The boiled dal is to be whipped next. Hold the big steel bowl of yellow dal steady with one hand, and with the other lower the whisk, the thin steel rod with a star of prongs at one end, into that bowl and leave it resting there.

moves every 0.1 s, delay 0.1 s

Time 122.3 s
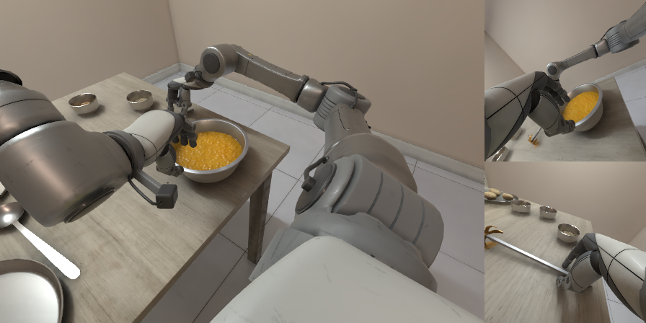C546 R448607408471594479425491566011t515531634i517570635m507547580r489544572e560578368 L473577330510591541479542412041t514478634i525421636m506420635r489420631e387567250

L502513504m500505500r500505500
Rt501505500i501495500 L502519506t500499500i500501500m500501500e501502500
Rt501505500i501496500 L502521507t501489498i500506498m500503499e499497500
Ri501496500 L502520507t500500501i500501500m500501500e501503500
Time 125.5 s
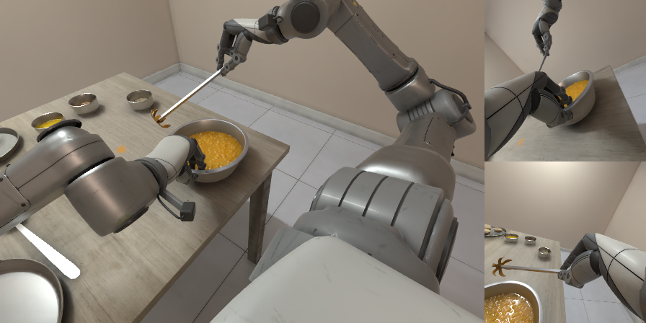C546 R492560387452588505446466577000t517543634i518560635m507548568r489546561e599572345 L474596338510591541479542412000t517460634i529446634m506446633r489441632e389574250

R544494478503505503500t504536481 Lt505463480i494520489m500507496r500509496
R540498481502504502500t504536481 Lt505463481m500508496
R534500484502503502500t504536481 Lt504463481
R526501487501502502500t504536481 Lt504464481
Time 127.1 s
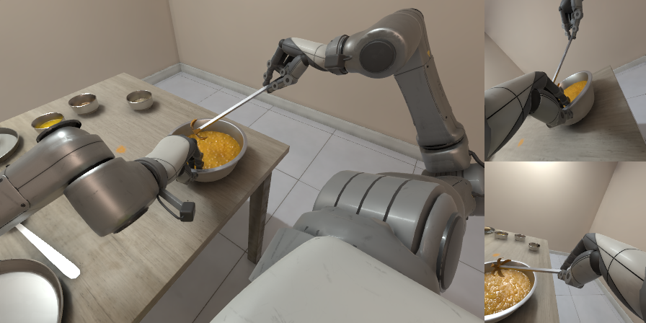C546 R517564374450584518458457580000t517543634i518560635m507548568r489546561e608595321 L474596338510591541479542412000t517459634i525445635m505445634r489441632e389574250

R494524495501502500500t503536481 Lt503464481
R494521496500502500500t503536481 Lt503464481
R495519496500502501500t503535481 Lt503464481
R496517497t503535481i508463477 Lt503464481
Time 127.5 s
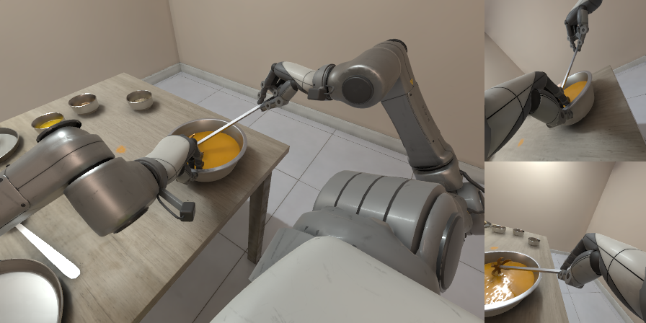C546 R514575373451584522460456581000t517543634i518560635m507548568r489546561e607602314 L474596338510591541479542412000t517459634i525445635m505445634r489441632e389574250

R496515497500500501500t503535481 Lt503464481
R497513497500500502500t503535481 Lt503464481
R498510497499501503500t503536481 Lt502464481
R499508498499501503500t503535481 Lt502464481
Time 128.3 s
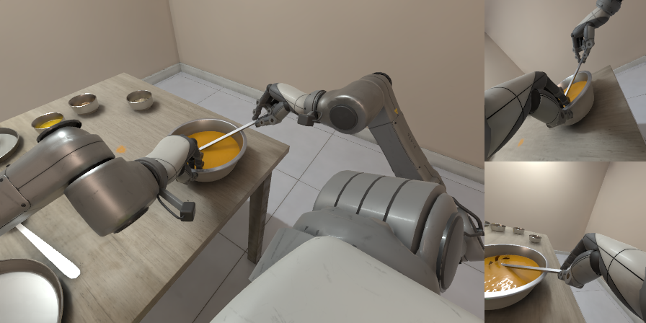C546 R511587372447582522464455582000t517543633i518559635m507548568r489546561e604612306 L474596338510591541479542412000t517458634i525445635m505445634r489441632e389574251

Rt502534483i507464479 Lt502464481
Rt501517493i503482492 Lt502464482
Rt500499500i499500500 Lt502464482
Ri500501500 Lt502464481
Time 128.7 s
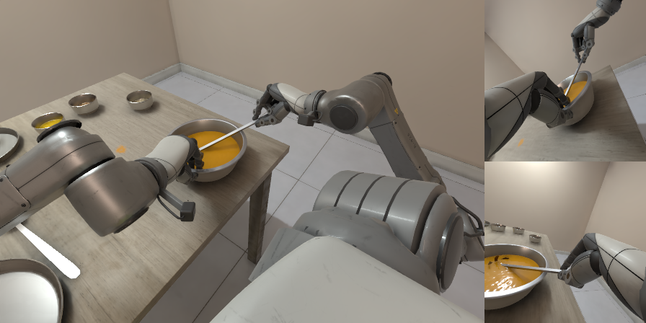C546 R511587372448582522464455582000t517543634i517560635m507548568r489546561e604611306 L474596338510591541479542412000t517459634i525445635m505445634r489442632e389574251

Lt501464481
Rt500500499i500500499 Lt501464481
Ri500501500 Lt501464482
Rt499495500i499505500m500500501r500499501 Lt501464482
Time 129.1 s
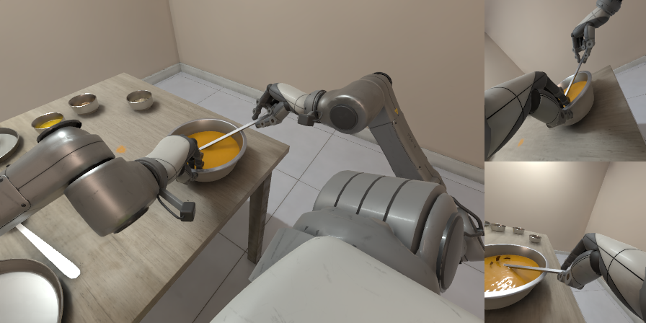C546 R511587372447582522464455582000t517541634i517562635m507548568r489546561e604611306 L474596338510591541479542412000t517459634i525445635m505445634r489442632e389574251

Rt499494500i499506500m500498504r500498505 Lt501464482
Rt499495501i499504500m500497505r500497507 Lt501464482
Ri500501500m500499507r500498507 Lt501464482
Rm500500506r500499505 Lt501464482
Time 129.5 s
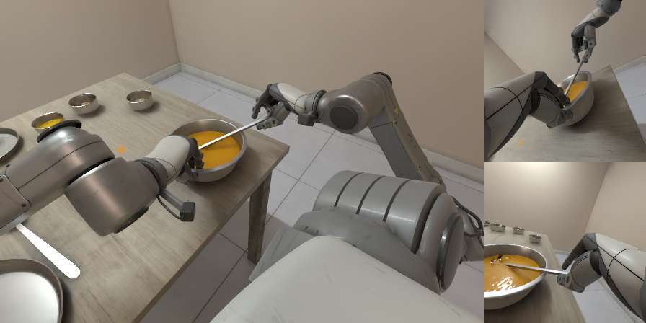C546 R511586372447582522464455582005t516535634i517567635m507546572r489544565e604611306 L474596338510591541479542412000t517459634i525445635m505445634r489442632e389574251

Ri500499500m500500504r500500504 Lt501464482
Rt500501500m500500502 Lt501464482
Rm500500502 Lt500464482
Lt500464482
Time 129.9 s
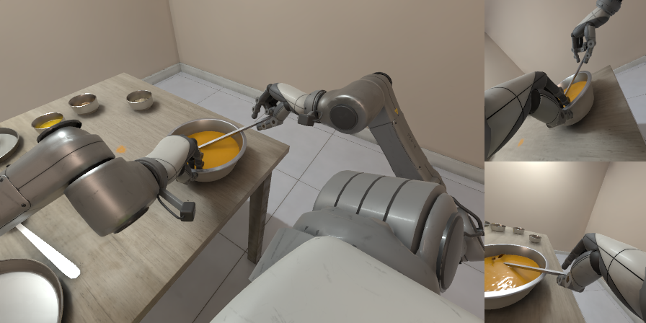C546 R511586372447582522464455582006t516534634i517567635m507546577r489543571e604611306 L474596338510591541479542412000t517459634i525445635m505445634r489442632e389574251

R502497498t500497500i500503500m499501502 Lt499479492i497512495m500504498r500505498
R504493497t499493500i500507500 Lt500498500i500501500m500501500r500501500
R507487496t498490500i499510500 Lt500501500i500499500m500499500r500499500
R509482495t498489500i499511500
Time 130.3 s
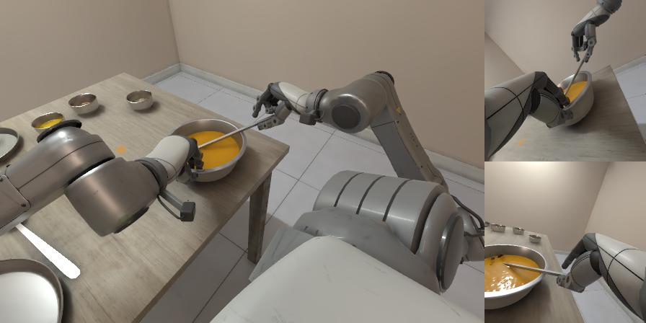C546 R512586372447582522464455582008t516534634i517568635m507547580r489543571e605611306 L474596338510591541479542412000t517459634i524445635m505445634r489442632e389574251

R510479494 Lt500499499i500499500m500499500r500499500
R511475494i500504500 Lt500499499i500499500m500498500r500498500
R511473495 L500495497t500502499i500496500m500495500r500495500
R509472495 L499486493t499507500i500490500m500490501r500491499
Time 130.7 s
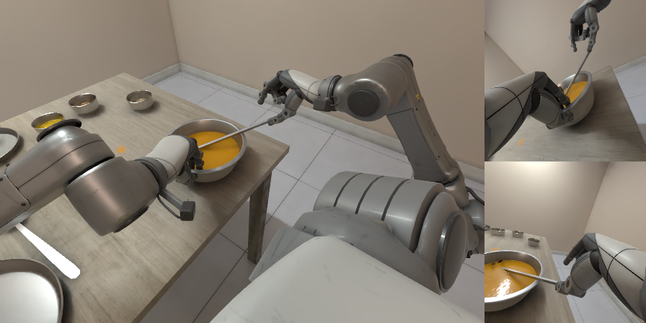C546 R516576370447582522464455582026t514522634i516580635m506547580r489543571e608605308 L474596338510591541479542412003t516462634i525443635m505444634r489440632e389574251

R508473495 L498475490t498511499i500487500m501487501r500489499
R507475496 L498466487t498513499i500486500m501486501r500490499
R506479496 L497461486t498513499i500487500m501487500r500489500e495476501
R505481497 L498459487t499507501i500490501m500490501r500491500e497476502
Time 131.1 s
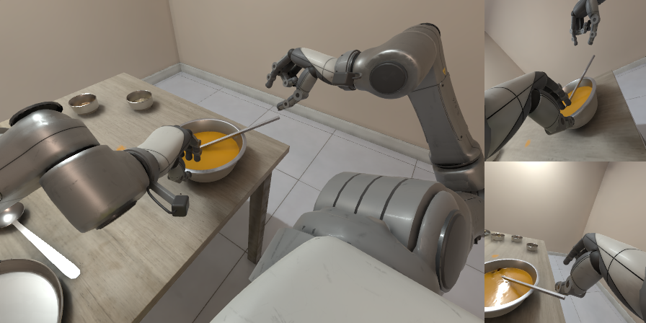C546 R520565368448582522464455582026t514521634i516580635m506547580r489543571e612596313 L473586334510591541479542412027t515473633i524430635m506430635r488428631e387567250

R505483497 L498461489t500501501e496475501
R504485497 L498465491e498475501
R502489498 L499470492e498481501
L499475494
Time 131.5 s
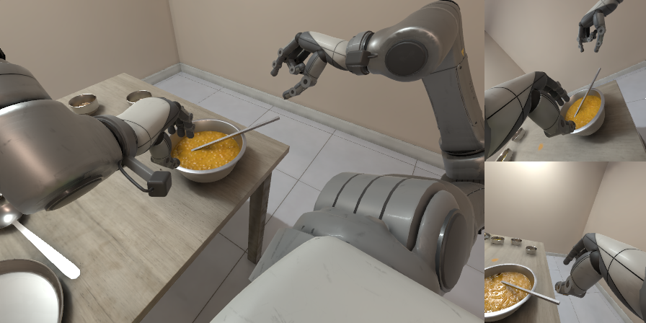C546 R522558367447582522464455582026t514521634i516580635m506547580r489543571e613591315 L472570330510591541479542412043t514480634i525420636m506420636r488420631e385557251

L499483496
L500492497
hold
hold
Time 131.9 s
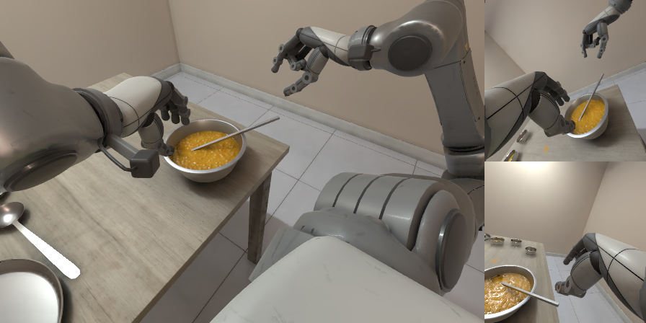C546 R522557367447582522464455582026t514521634i516580635m506547580r489543571e613590316 L472562328510591541479542412043t514479634i525420636m506420636r488419631e385551251

hold
hold
hold
hold
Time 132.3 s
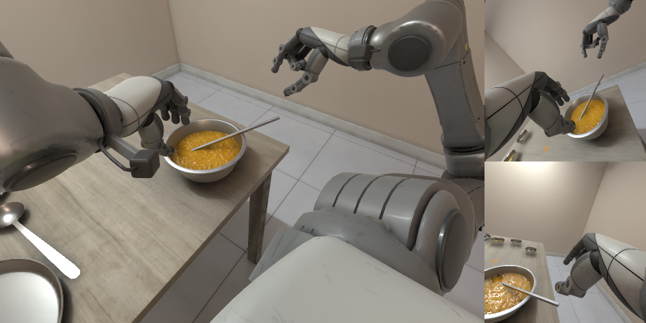C546 R522557367447582522464455582026t514521634i516580635m506547580r489543571e613590316 L472562328510591541479542412043t514479634i525420636m506420636r488419631e385551251

L500499499
hold
hold
hold
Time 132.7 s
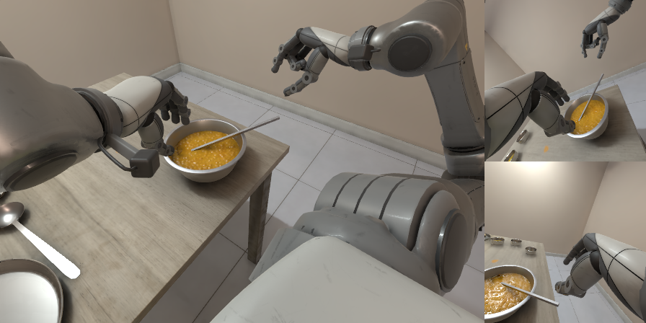C546 R522557367447582522464455582026t514521634i516580635m506547580r489543571e613590316 L472562328510591541479542412043t514479634i525420636m506420636r488419631e385551251

hold
hold
hold
hold
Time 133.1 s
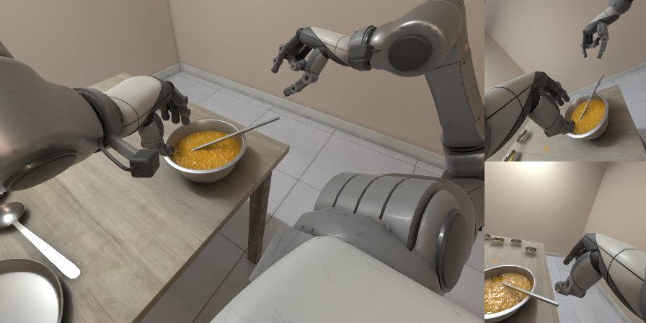C546 R522557367447582522464455582026t514521634i516580635m506547580r489543571e613590316 L472562328510591541479542412043t514479634i525420636m506420636r488419631e385551251

hold
hold
hold
hold
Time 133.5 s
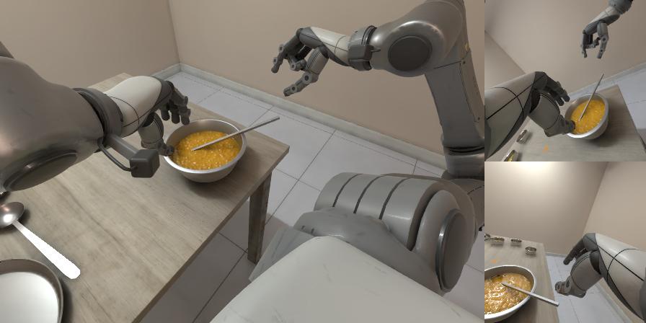C546 R522557367447582522464455582026t514521634i516580635m506547580r489543571e613590316 L472562328510591541479542412043t514479634i525420636m506420636r488419631e385551251

done
